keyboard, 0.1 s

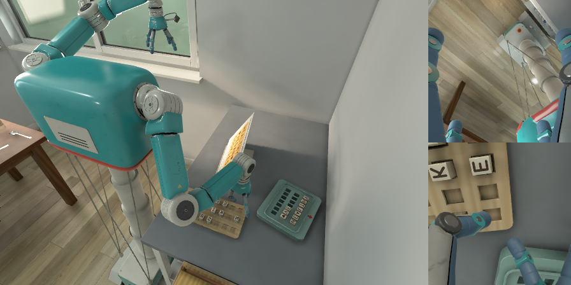R 107 814 583, 0 100 -1, 96 1 26, 28, tips 0 -21 124, 96 0 108, 0 21 124, -96 0 109. L -245 326 1072, 0 100 0, 92 0 -39, 126, tips 0 73 123, 73 0 123, 0 -73 123, -73 0 123. Base. Camera 894, 0 65 76, 100 0 0

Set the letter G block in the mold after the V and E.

R> a20 w2 q4
